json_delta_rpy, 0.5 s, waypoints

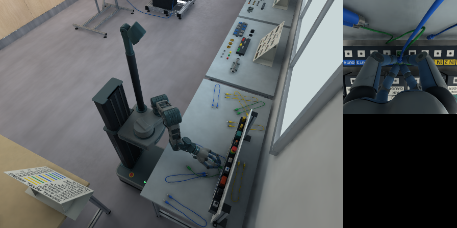R 624 2 90, 94 1 -35, 24 71 67, 14, tips 0 -21 157, 20 0 157, 0 12 156, -13 0 156. Base. Camera 589 -611 1385, -27 53 -81, 90 44 -1

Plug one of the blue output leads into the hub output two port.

{"arm": {"position": {"x": -22.0, "y": -45.2, "z": 8.6}, "rotation": {"roll": -0.2, "pitch": 9.2, "yaw": -0.1}, "grip": 0.07, "thumb": {"thumb_x": 0.0, "thumb_y": 2.2, "thumb_z": -0.7}, "index": {"index_x": -4.1, "index_y": 0.0, "index_z": -1.3}, "middle": {"middle_x": 0.0, "middle_y": -1.4, "middle_z": 0.0}, "ring": {"ring_x": 0.9, "ring_y": 0.0, "ring_z": 0.0}}, "base": {"forward": 0.2, "left": 0.0, "turn_left": 0.0}}
